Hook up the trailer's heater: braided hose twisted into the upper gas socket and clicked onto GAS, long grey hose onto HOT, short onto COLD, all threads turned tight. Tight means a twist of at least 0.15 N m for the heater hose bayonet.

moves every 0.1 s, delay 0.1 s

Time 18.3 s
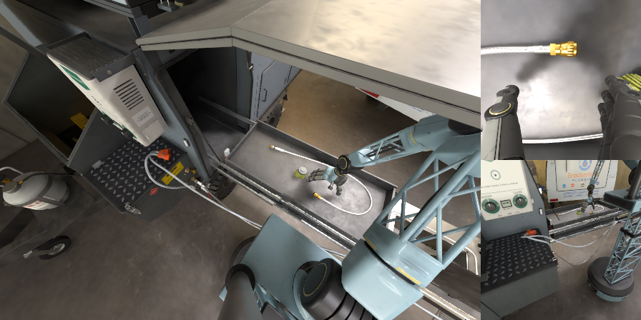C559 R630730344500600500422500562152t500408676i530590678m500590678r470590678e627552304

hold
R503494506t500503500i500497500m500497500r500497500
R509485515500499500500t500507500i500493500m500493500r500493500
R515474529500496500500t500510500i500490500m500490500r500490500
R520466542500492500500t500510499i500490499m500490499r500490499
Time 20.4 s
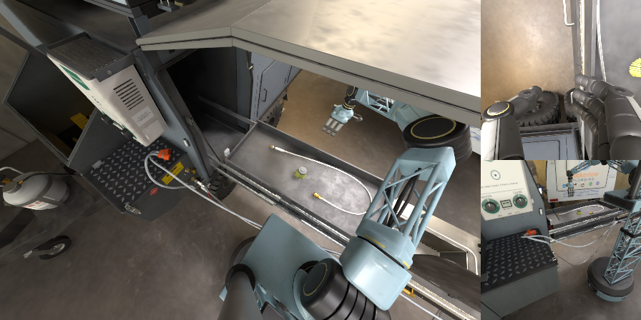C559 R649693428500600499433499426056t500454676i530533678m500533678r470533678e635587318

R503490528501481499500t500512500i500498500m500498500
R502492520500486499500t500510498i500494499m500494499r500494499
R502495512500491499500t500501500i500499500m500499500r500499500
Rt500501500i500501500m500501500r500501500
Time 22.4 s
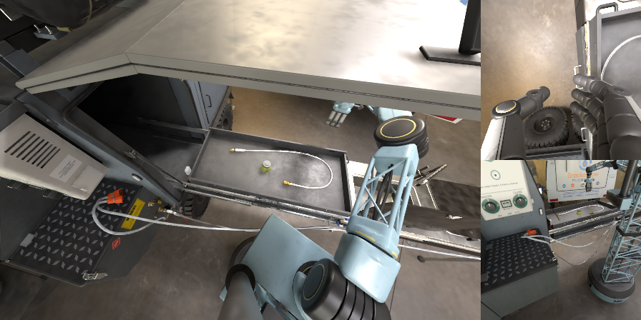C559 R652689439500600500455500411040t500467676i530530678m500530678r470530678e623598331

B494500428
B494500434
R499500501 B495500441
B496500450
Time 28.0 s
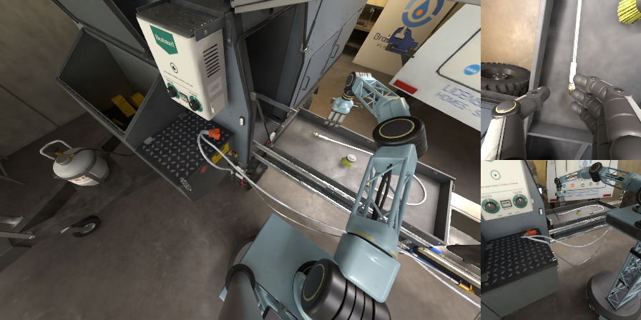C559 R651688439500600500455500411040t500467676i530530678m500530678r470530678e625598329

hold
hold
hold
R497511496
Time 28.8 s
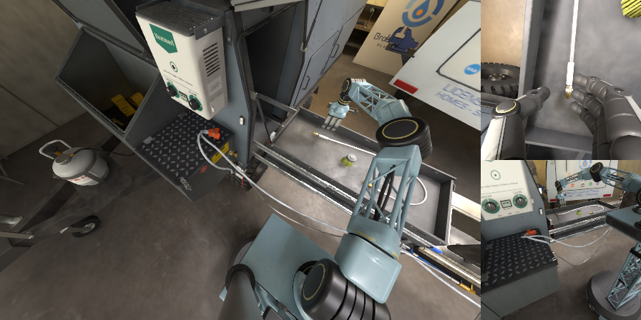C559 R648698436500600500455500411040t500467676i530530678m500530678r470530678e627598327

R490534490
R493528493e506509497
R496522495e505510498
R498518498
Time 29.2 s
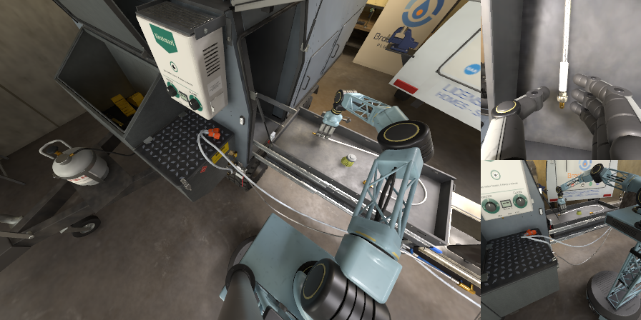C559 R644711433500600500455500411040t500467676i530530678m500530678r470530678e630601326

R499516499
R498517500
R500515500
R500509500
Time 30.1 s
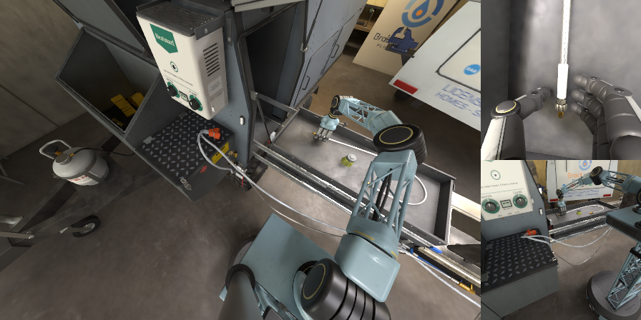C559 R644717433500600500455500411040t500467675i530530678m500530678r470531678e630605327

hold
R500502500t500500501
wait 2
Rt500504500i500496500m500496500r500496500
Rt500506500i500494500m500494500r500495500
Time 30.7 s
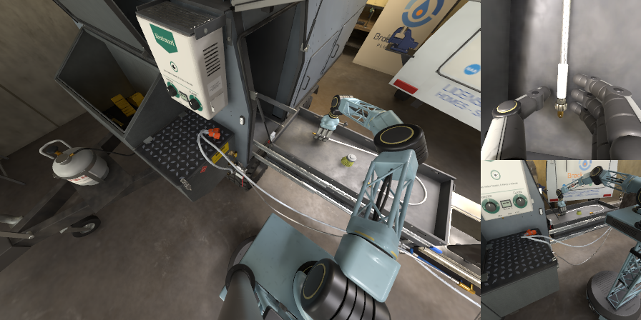C559 R644717433500600500455500411039t500468676i530531679m500530678r470530678e630605327

Ri500494500r500494500
Rt500506500i500494500m500494500r500495500
Rt500506500i500494500m500494500r500495500
Rt500506500i500494500m500494500r500495500
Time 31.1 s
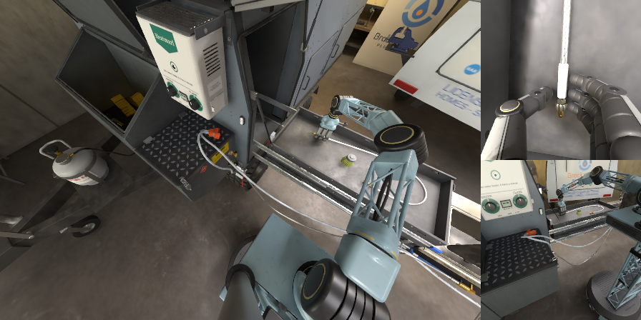C559 R644717433500600500455500411027t500473676i530524678m500523678r470524678e630605327

Rt500506500i500494500m500494500r500494500
Rt500506500i500494500m500494500r500494500
Rt500506500i500494500m500494500r500494500
Rt500506500i500494500m500494500r500494500
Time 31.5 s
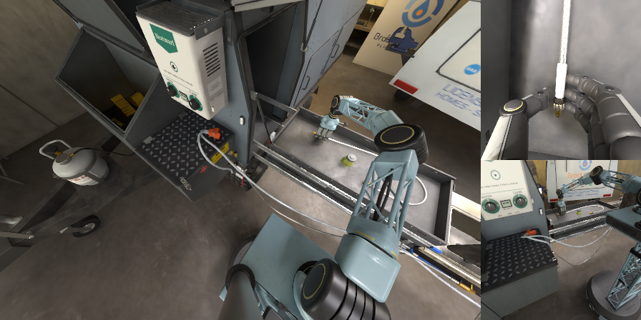C559 R644717433500600500455501411015t500478676i530517679m500516679r470518678e630605327

Rt500503499i500498499m500499499r500499499
Rt500516493i500492496m500493496r500492496
Rt500530485i500485493m500486493r500485493
Rt500538478i500480491m500480491r500480491
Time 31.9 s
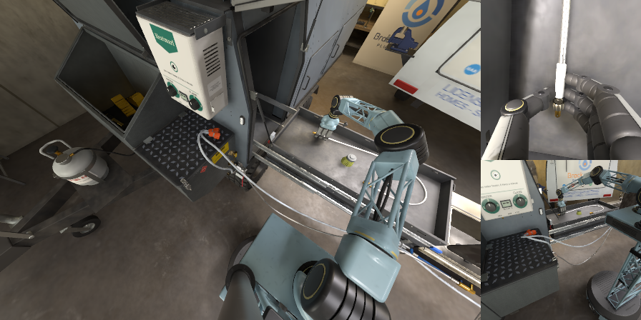C559 R644717433500600501455501411011t500480676i530515678m500514678r470516678e630605326

Ri500480491
Rt500536480
R498495499500499501500
R493485498501498503500
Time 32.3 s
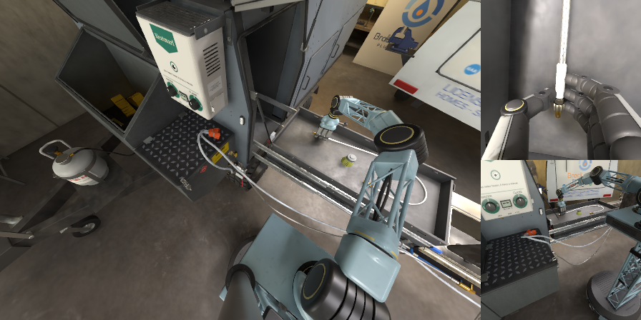C559 R643717433500600500455500411010t500481675i530514678m500514678r470516678e630604326

R489473498502497504500
R487467497503497505500
R487465496503496504500
R487466494503494503500
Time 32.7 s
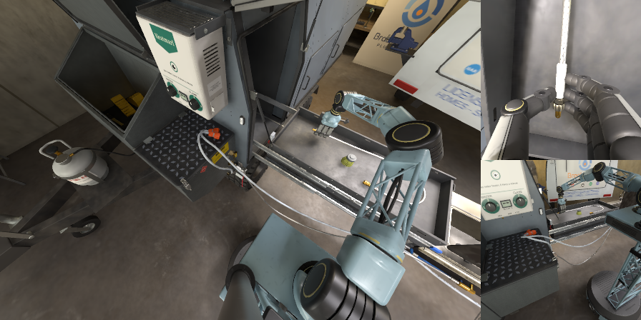C559 R639707432495600503458501409010t500481675i530515678m500514678r470516678e633598323

R486463493504493502500
R485460490505491501500e512467478
R484454486506488499500e512459472
R483448480508485496500e510449466
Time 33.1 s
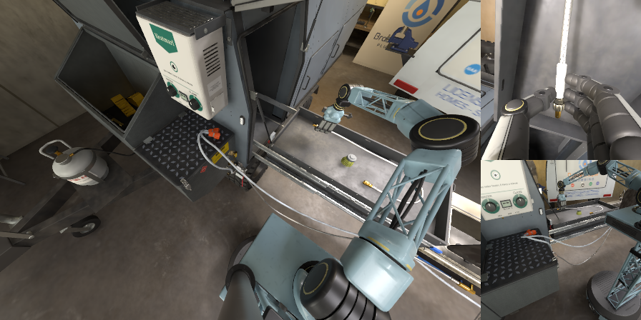C559 R633692429493599509469506405010t500481675i530515678m500514678r470516678e637585316

R480444475509481494500e506443461
R478447470509479493500e503444459
R473457466505477493500e500452463
R467471462500475494500e498464472
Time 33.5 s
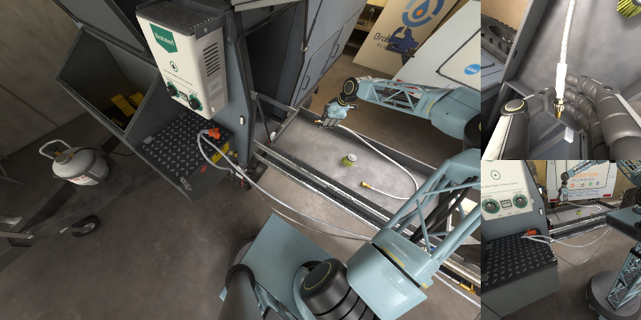C559 R625671419498598520495520402010t500481675i530515678m500514678r470516677e639564301

R462488461495476495500e505488483
R462503465490480497500e518518494
R465512469488483499500e528543503
R470515473488485499500e529553508
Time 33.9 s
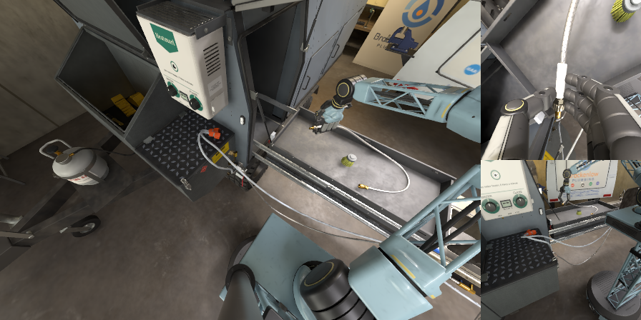C559 R610667404499599512526512404010t500481675i530515678m500514678r470516677e642557292

R471516474489487499500e525557511
R470516475489488499500e519559515
R465519472489488499500e509546516
R457520468490489499500e498526517
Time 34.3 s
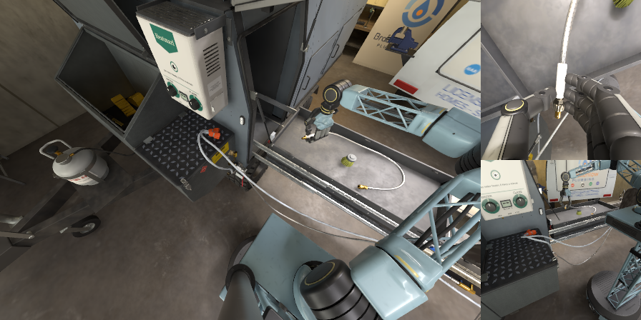C559 R598673394498600498543499410010t500481675i530515678m500514678r470516677e652578295

R450520464494493500500i500479490e494508512
R448518463499499500500e495500507
R450515465506507501500e499494498
R451511468512513502500e502487491
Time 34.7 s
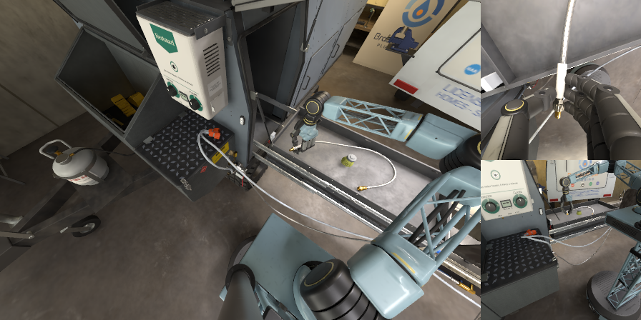C559 R579681380499600492549493413010t500481675i530515678m500514678r470516677e651584299

R455508472515517503500e501484490
R459506476516518503500e498483493
R462507481515518503500e495486499
R463509484513518504500
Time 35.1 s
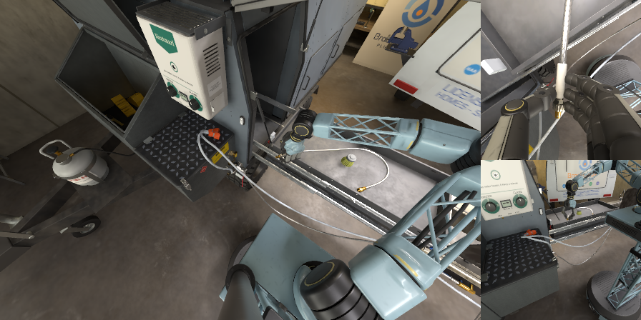C559 R559685369498599516524516404010t500481675i530515678m500514678r470516677e650577297

R464511487510518503500
R465515491507519503500e479503526
R465518496505520503500e477512532
R467521501502520504500e475521535
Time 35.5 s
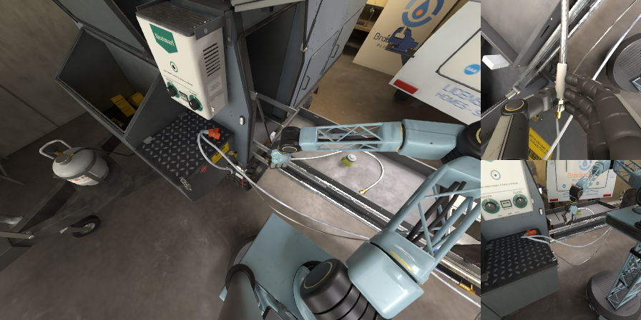C559 R547690366499596527502527404010t500481675i530514678m500514678r470516677e645576303

R470523504499519503500e475523535
R471525507497519504500e474527534
R472526510495519504500e475528532
R472527511494519505500e476530529
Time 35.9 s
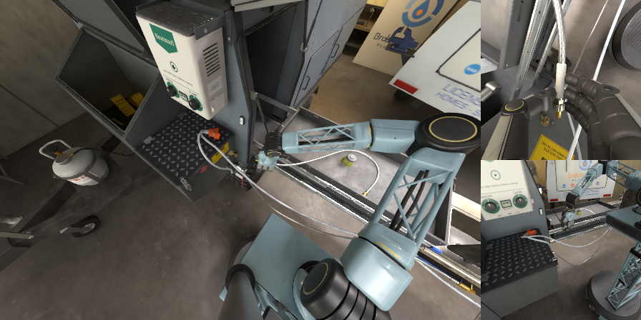C559 R533701369501597524472523407010t500481675i530514678m500514678r470517678e633588320

R473526512494518505500e477530526
R474527511495518504500e479530523
R477524510495516504500e481528519
R481520508496514504500e485523514
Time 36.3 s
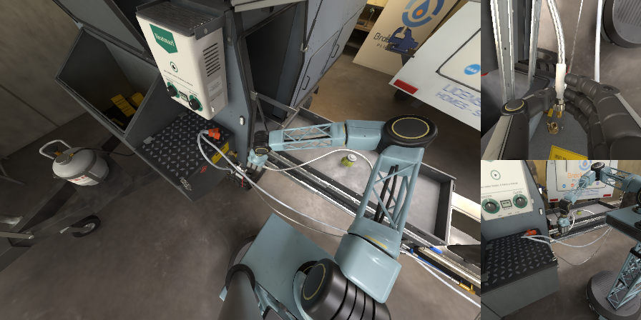C559 R523712373501599516449514415010t500481675i530514677m500514678r470517678e624599330

R487513506497510503500e490515509
R494506503e496509504
R498502500500502501500
R500500499
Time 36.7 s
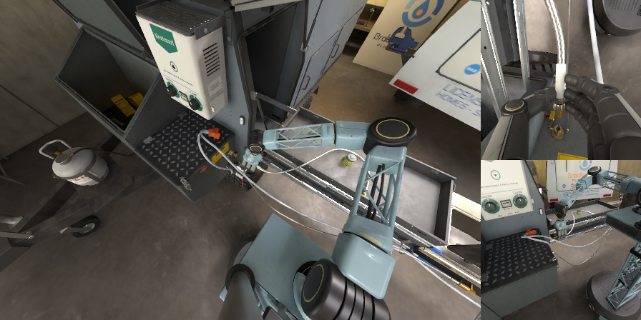C559 R520715375500599513442510419010t500481675i530514677m500514678r470517678e621603332

Rt500535481r500478491
hold
R493504504501501498500
R485510510502502494500
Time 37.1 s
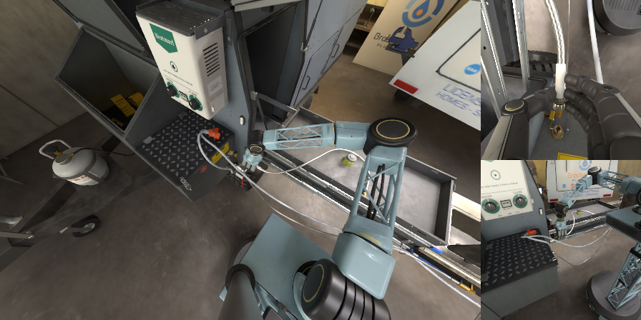C559 R520715375500599513441511420010t500481675i530513677m500514678r470517678e621604332

R476516515502503491500e452504525
R472518518502504490500e445507526
R472516518504504489500e443508524
R471512518506503489500e442507521
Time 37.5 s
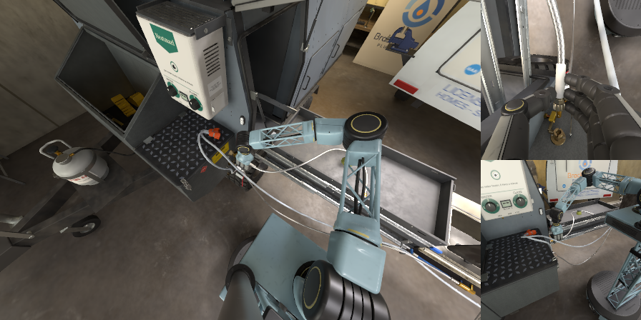C559 R511722381513598515440519422010t500481675i530513677m500514678r470517678e606605341

R472508517508502490500e448503516
R475504515508501492500i500481492m500480491e454502512
R484502509506500495500e469501507
R492500504e485500503
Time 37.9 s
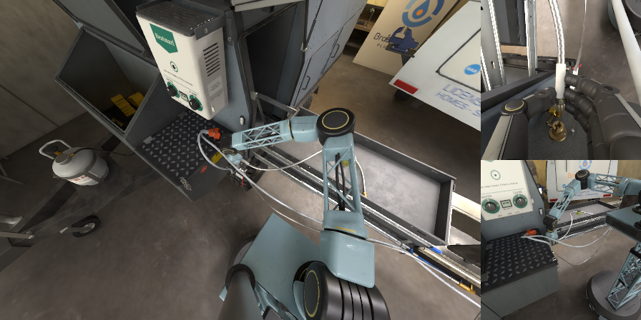C559 R501725388526594524443535426010t500481675i530514677m500514678r470517678e582607348

Re498499500
hold
R500499500501501500500
hold
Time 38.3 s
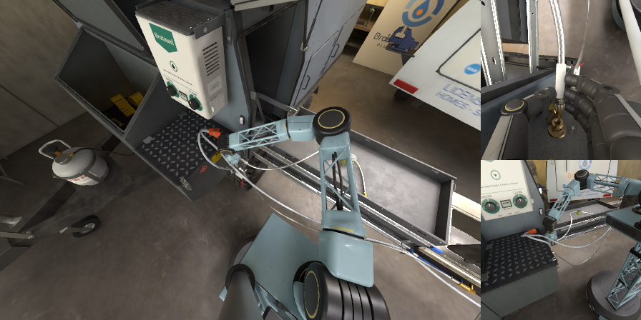C559 R500725388526593524443535426010t500481675i530514678m500514678r470517678e581607348

hold
hold
hold
hold
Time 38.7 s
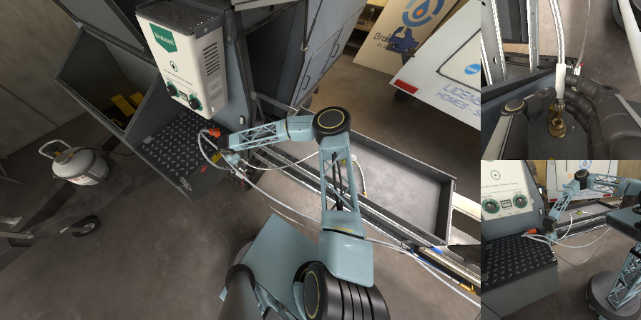C559 R500725389527593525443536426010t500481675i530514678m500514678r470517678e581606348

R501499500
hold
hold
hold
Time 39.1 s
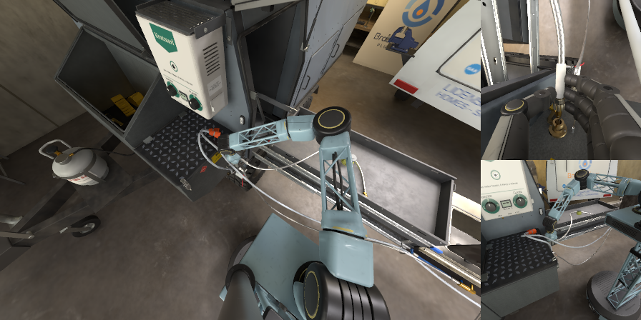C559 R500724389526593525443536426010t500481675i530514678m500514678r470517678e581606348

hold
hold
hold
hold
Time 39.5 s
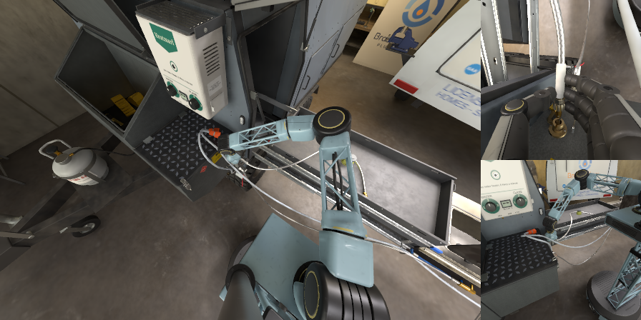C559 R500724389527593525443536426010t500481675i530514678m500514678r470517678e581606348

hold
Rt500534481r500477490
R498500500
R496500502502500498500
R493500504504500497500
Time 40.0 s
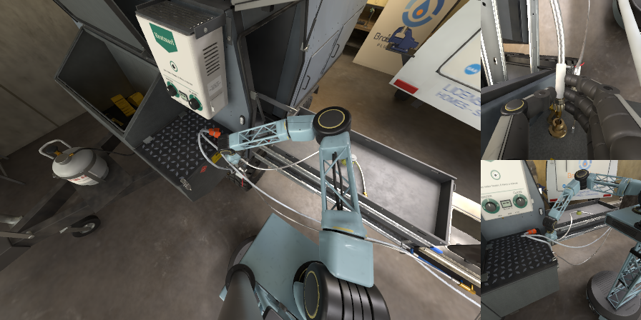C559 R500724389527593525443536426010t500481675i530514678m500514678r470517678e581606348

R491500506504500497500
R491500506503501498500e486504503
R492499506502501498500e490503502
R489499507e488503502
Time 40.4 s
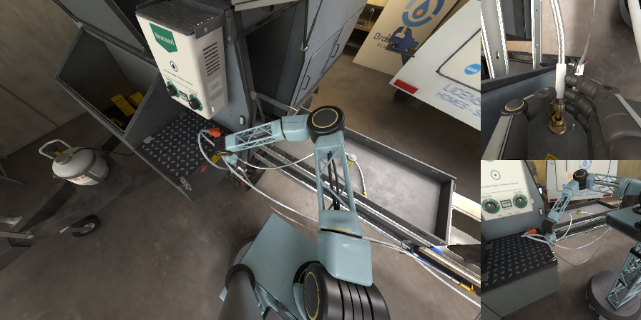C559 R498725391530591529445541427010t500481675i530514678m500514678r470517678e576607350

R486499509502501499500t500535480r500479491e486503502
R485499511
R485499511502500500500
R486499509500500501500
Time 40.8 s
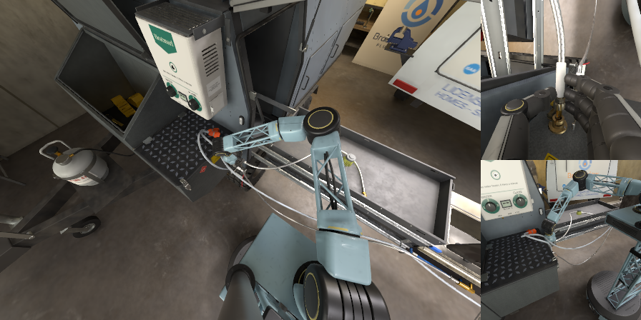C559 R496726392532590530445543428009t500482675i530512677m500514678r470518679e572608351

R487498509498499503500
R487498510495500506500
R487498510493500507500
R487498510493500507500
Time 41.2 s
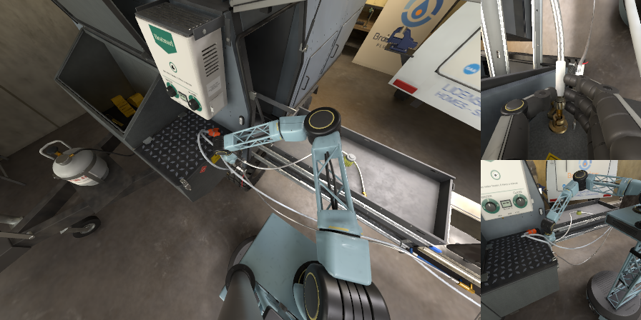C559 R496725392529592527444539427009t500482675i530512677m500514678r470518679e574608350

hold
hold
R486499509
hold
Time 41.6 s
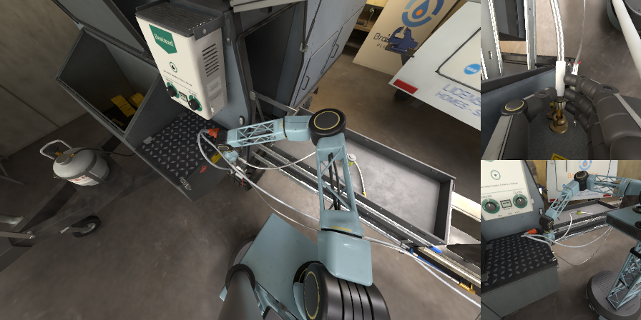C559 R496725392525595520442531425009t500482675i530512677m500514678r470518679e578609350

hold
hold
hold
hold
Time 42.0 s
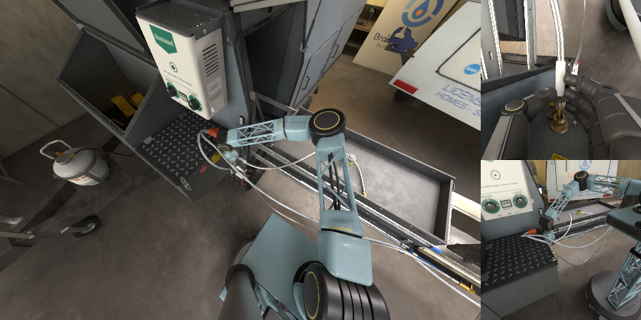C559 R496725392525595520442531425009t500482675i530512677m500514678r470518679e578609350

hold
hold
hold
hold
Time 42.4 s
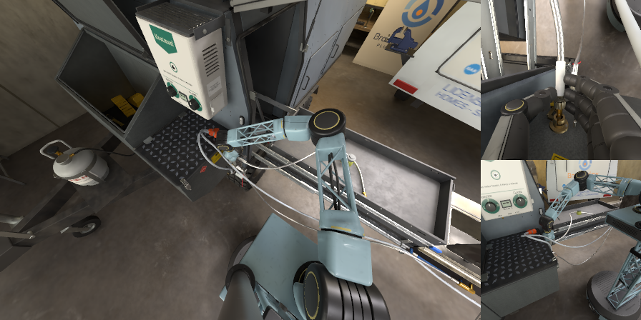C559 R496725392525595520442531425009t500482675i530512677m500514678r470518679e578609350

hold
hold
R488499508
R494499503502500501500e500500500
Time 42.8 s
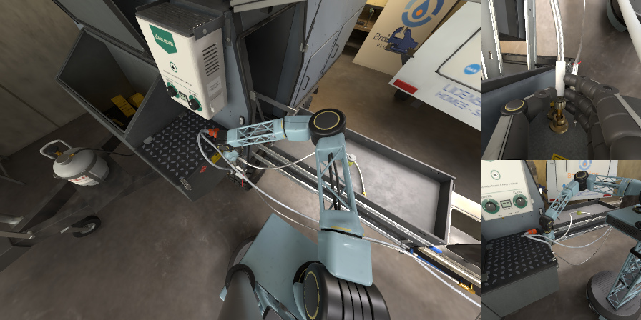C559 R496725392525595520442531425009t500482675i530512677m500514678r470518679e578609350

R499498499504500499500e503496499
R500497497505500498500
R500496497505500498500
hold
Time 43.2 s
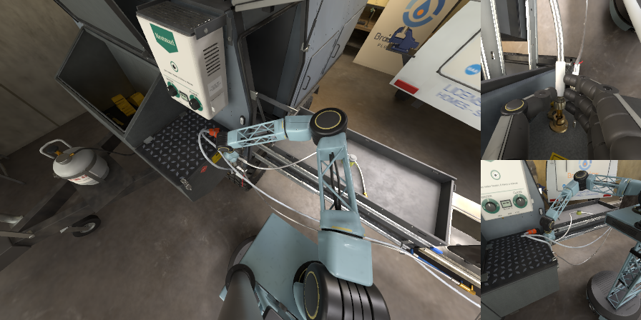C559 R498724391527594523442535426009t500482675i530512677m500514678r470518679e579608349

hold
R501499500
R501499500501500499500
R500499499
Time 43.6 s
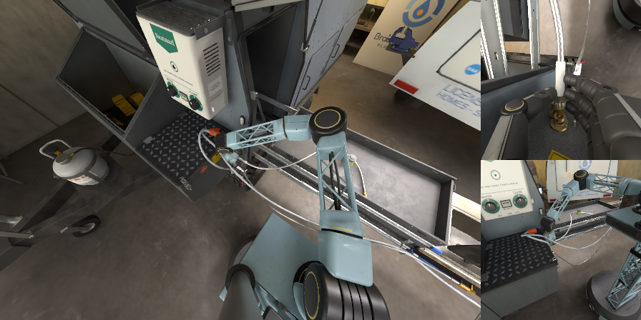C559 R498724391527593525442537427009t500482675i530512677m500514678r470518679e579607349

R499500499
Rt500531484i500484493m500482493r500480492
Rt500534481i500482492m500480492r500478491
hold
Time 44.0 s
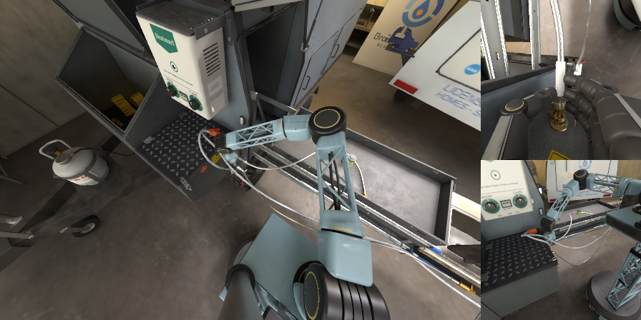C559 R498724391528592526443538427009t500482675i530512677m500514678r470518679e578607349

Rm500480491
hold
R499499500
hold
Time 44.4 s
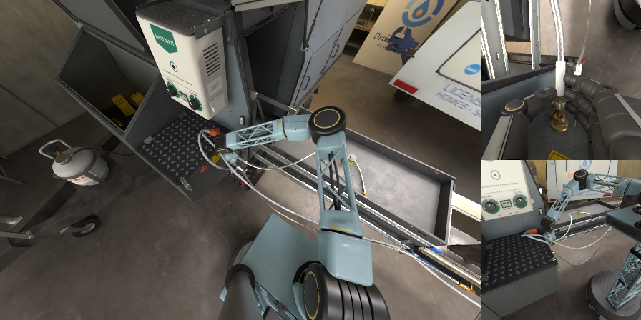C559 R498724391528593526443538427009t500482675i530512677m500514678r470518679e578607349

hold
hold
R498500500501500499500
R496500501502500499500
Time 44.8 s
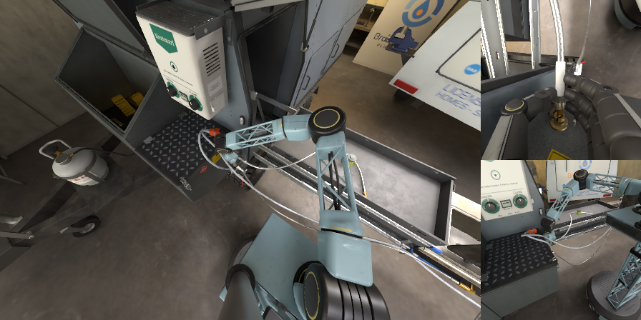C559 R497724391528592526443538427009t500482675i530512677m500514678r470518679e578606349

R495500502502500498500
R495500503502501498500
hold
hold
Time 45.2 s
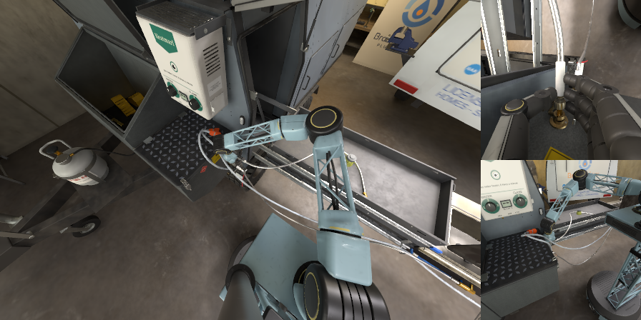C559 R496724392530591528444541428009t500482675i530512677m500514678r470519679e575606350

hold
R499499500500501500500
hold
R496499501501501499500
